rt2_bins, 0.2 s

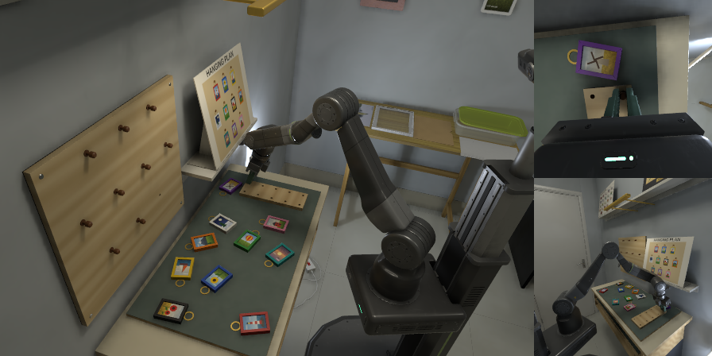R 489 -488 42, 27 -11 -96, -38 -92 0, 12. Base. Camera 574 741 953, -10 -80 -59, -100 8 6

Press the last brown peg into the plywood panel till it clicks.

0 128 128 128 128 128 128 255 128 128 128
